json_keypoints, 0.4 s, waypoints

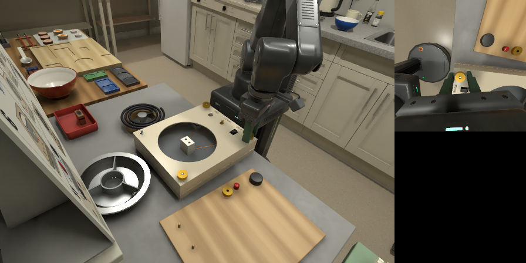R 391 254 933, 0 0 -100, 98 20 0, 31. Base. Camera 841 507 1345, -53 -55 -65, -76 65 8
{"arm": {"points": [391.4, 253.4, 1052.5, 365.8, 248.7, 932.6, 416.0, 258.9, 932.4]}, "base": [0.0, 0.0, 0.000]}

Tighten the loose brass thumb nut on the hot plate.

{"arm": {"points": [391.5, 253.8, 1052.4, 385.8, 245.5, 932.4, 396.5, 262.6, 932.4]}, "base": [-0.1, 0.1, -0.001]}
